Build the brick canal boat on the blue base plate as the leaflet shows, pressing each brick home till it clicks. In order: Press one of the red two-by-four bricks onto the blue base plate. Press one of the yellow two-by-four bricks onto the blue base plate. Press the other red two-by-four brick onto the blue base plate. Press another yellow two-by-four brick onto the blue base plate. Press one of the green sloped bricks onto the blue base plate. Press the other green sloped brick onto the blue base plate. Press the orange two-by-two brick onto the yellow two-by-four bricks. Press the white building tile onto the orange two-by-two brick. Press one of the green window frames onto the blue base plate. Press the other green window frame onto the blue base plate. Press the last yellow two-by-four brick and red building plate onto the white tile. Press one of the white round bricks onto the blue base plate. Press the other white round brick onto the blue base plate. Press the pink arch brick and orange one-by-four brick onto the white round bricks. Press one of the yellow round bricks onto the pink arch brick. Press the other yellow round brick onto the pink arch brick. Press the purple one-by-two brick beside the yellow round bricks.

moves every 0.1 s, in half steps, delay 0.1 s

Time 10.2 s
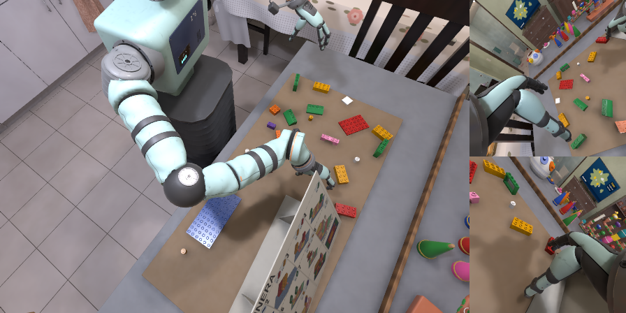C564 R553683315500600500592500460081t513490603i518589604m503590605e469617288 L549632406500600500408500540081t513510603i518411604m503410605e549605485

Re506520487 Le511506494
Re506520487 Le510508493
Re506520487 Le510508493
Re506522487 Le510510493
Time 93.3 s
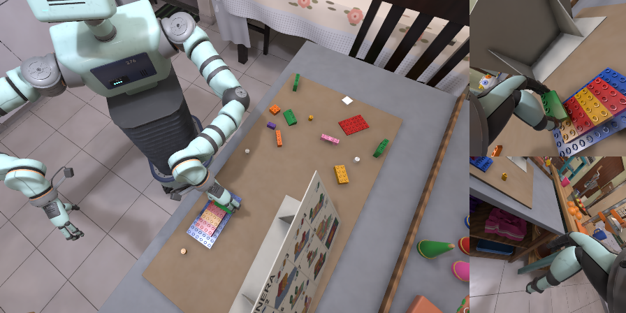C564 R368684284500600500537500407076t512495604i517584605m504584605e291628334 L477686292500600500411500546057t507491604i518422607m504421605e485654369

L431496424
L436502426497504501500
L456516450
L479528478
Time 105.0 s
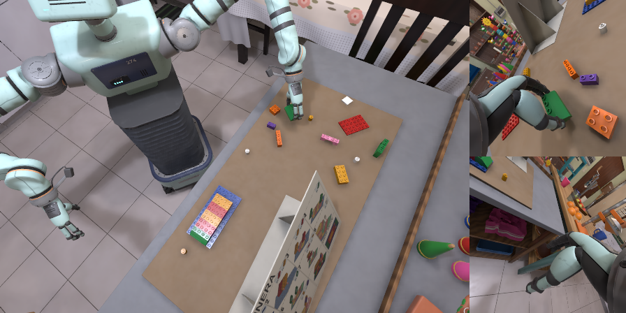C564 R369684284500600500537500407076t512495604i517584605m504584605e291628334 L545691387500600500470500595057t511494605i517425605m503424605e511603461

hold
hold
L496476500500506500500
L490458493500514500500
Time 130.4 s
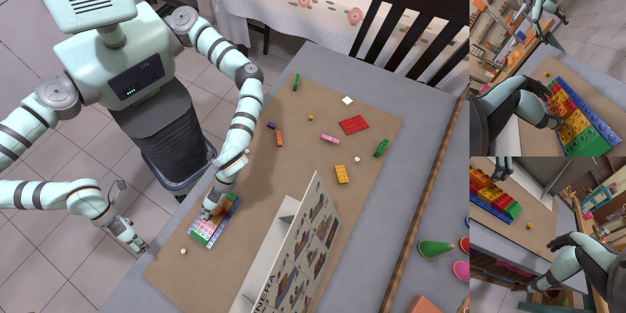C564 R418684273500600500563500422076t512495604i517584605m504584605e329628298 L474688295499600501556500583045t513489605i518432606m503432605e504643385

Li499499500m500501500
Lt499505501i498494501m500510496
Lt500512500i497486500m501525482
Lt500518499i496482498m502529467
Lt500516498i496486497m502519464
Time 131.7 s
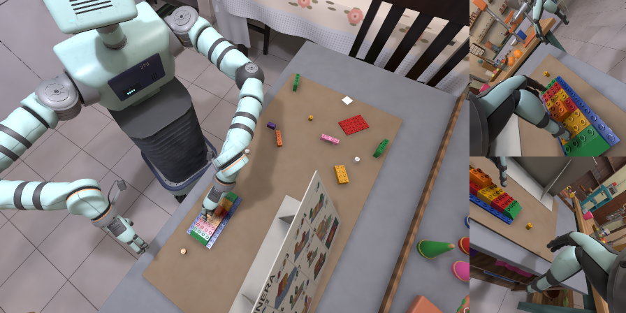C564 R418684273500600500563500422076t512495604i517584605m503584605e329628298 L476686297499600501551500586053t513506604i513417604m505463563e507641388

L555478553500464500500t500488487i500511488
L564480559500462500500t500490489i500503494
L566486559502462501500t500496494i500503498
L566488559502462501500t500497498
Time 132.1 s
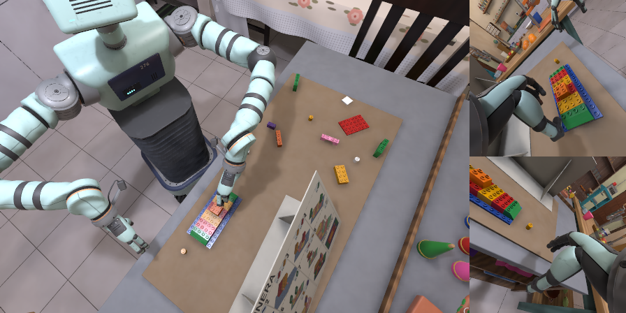C564 R418684274500600500563500422076t512495604i517584605m504584605e329628298 L488682307499600500527500596030t513490592i513431592m505463563e518636402

L566492559500462500500t500497500i501506499m500500499
L566494559500462500500t500499500i500501500
L566494559502464501500i500499500
L565496557502464501500e516480553
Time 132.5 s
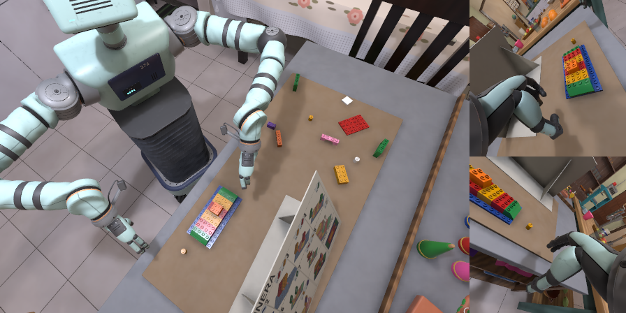C564 R418684273500600500563500422076t512495604i517584605m504584605e329628298 L503681320499600500498500600026t513488591i513435591m505463562e524632416

L565498557501462498500
L563498556501462498500
L563498556502462501500
L563500556502462501500
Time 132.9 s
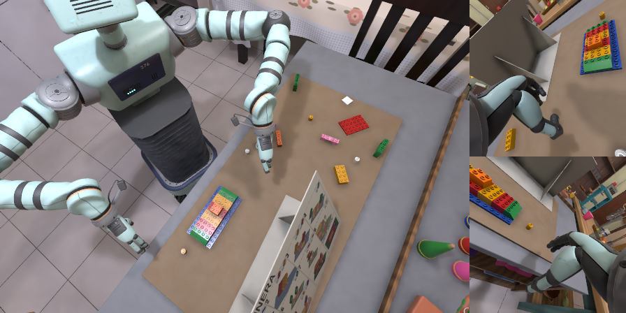C564 R418684273500600500563500422076t512495604i517584605m504584605e329628298 L517681332499600500469500595028t513488591i513433591m505463562e527628429

L563500556501462498500
L561500555501462498500
L561502555500462500500
L561502555500462500500
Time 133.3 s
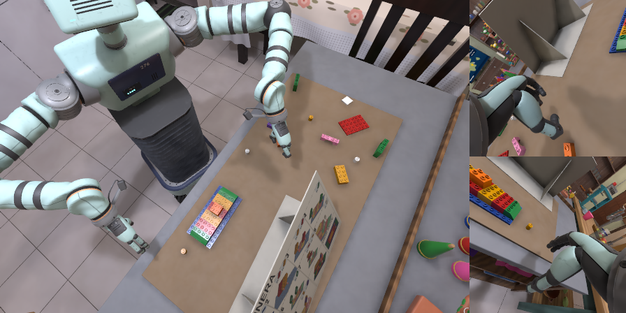C564 R418684274500600500563500422076t512495604i517584605m503584605e329628298 L531682344499600500443500582028t513489591i513433591m505463562e527626439

L561502555501462498500
L562502553501462498500
L562504553502462501500
L561504555502464501500
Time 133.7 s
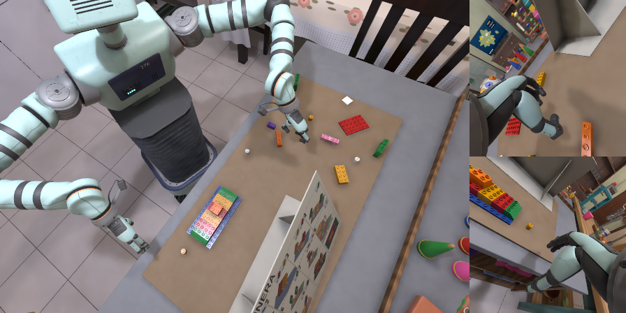C564 R418684274500600500563500422076t512495604i517584605m504584605e329628298 L545683356499600499422500562028t513489591i513433591m505463562e527626446

L561502555501462498500e497492516
L561504555501462498500
L562502553501462498500
L561504555501462498500
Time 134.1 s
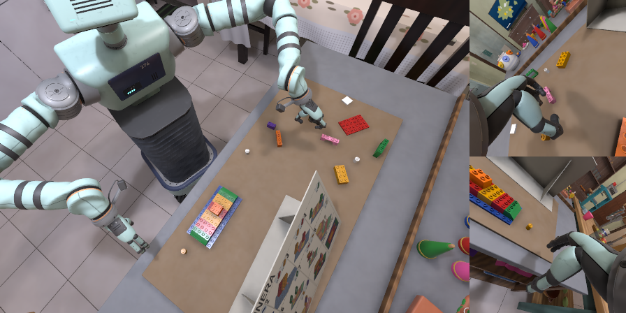C564 R418684274500600500563500422076t512495604i517584605m504584605e329628298 L559685368499600500407499537028t513489591i513433591m505463562e526624450

L561504555500462500500
L561506555500462500500
L563506556501462498500
L563506556501462498500
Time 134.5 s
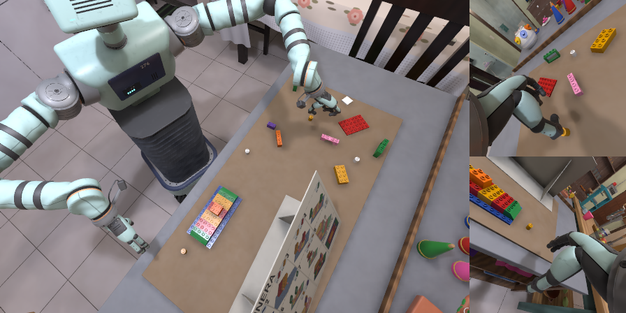C564 R418684274500600500563500422076t512495604i517584605m503584605e329628298 L573686379499600500400499509028t513489591i513433591m505463562e526625452

L562506558501462498500
L564506559501462498500
L564508559500462500500
L563510556500464500500e506512472
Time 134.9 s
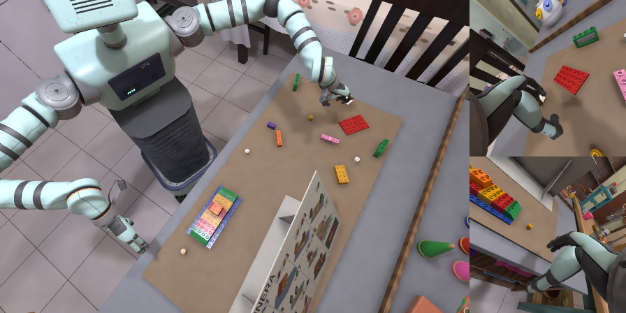C564 R418684274500600500563500422076t512495604i517584605m504584605e329628298 L588688392499600500402499479028t513489591i513433591m505463562e527627451

L561510555501464498500
L556514551501462498500
L547522547501464498500
L530528531501472498500
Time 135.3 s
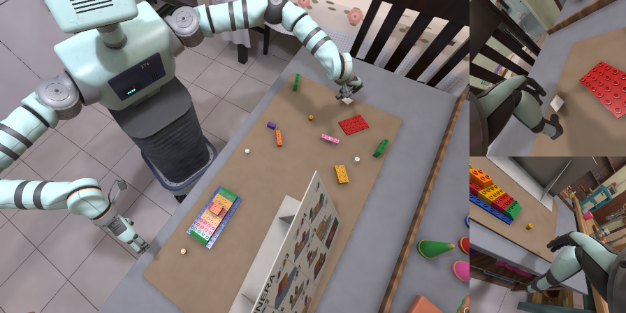C564 R418684274500600500563500422076t512495604i517584605m504584605e329628298 L601692404499600500412499453028t513489591i513433591m505463562e528632444

L513530515501482498500
L502518505
hold
hold
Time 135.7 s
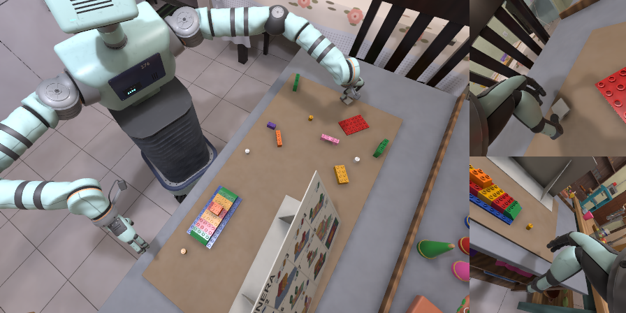C564 R418684274500600500563500422076t512495604i517584605m504584605e329628298 L605698407500600500418500443028t513489591i513433591m505463562e528635440

hold
hold
hold
L496496498
L495496498
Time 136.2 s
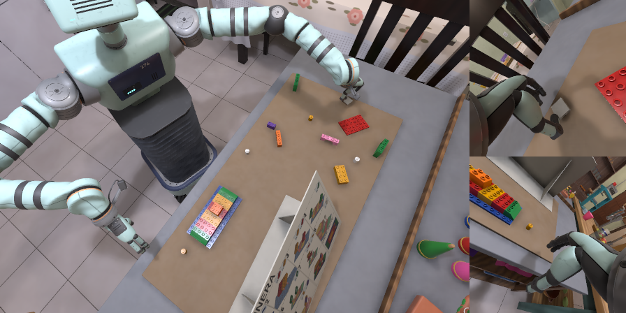C564 R418684274500600500563500422076t512495604i517584605m503584605e329628298 L605698407500600500418500443028t513489591i513433591m505463562e528635440

hold
hold
L497510501500496500500
L497524501500494500500
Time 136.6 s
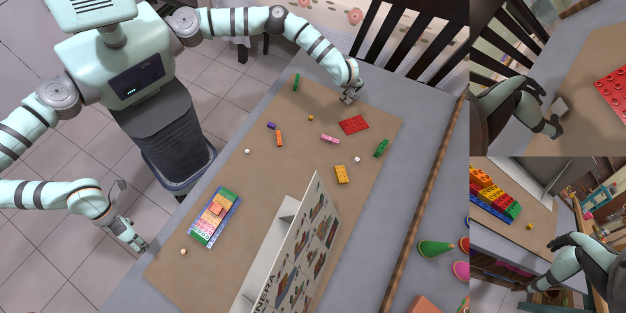C564 R418684274500600500563500422076t512495604i517584605m504584605e329628298 L604698406500600500418500443028t513489591i513433591m505463562e528635440

L497528501500496500500
L497524501
L497516501
L497506501
